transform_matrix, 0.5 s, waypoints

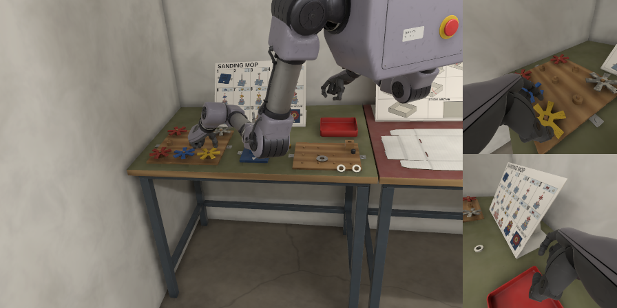R 598 -197 906, -8 40 -91, 99 10 -4, 21, tips 15 22 109, 23 71 110, 5 44 74, -11 40 66, -27 37 59. L 558 365 850, 28 -29 -91, -66 -75 4, 36, tips 15 -12 125, 24 -82 126, 5 -43 74, -11 -40 66, -27 -38 59. Base. Camera -720 610 1494, 85 -23 -47, -31 -95 -10
right matrix: -0.078 0.994 -0.081 0.598 0.911 0.104 0.400 -0.197 0.406 -0.043 -0.913 0.906; gripper: 0.021; thumb: 0.015 0.022 0.109; index: 0.023 0.071 0.110; middle: 0.005 0.044 0.074; ring: -0.011 0.040 0.066; little: -0.027 0.037 0.059
left matrix: 0.702 -0.655 0.280 0.558 -0.587 -0.754 -0.294 0.365 0.404 0.042 -0.914 0.850; gripper: 0.036; thumb: 0.015 -0.012 0.125; index: 0.024 -0.082 0.126; middle: 0.005 -0.043 0.074; ring: -0.011 -0.040 0.066; little: -0.027 -0.038 0.059
base: 0.000 0.000 0.000

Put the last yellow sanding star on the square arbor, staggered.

right matrix: -0.078 0.994 -0.081 0.598 0.911 0.104 0.398 -0.196 0.404 -0.043 -0.914 0.906; index: 0.022 0.071 0.110; little: -0.027 0.038 0.059
left matrix: 0.695 -0.663 0.278 0.561 -0.594 -0.748 -0.298 0.364 0.405 0.042 -0.913 0.810; thumb: 0.015 -0.011 0.125
base: 0.000 0.001 0.001
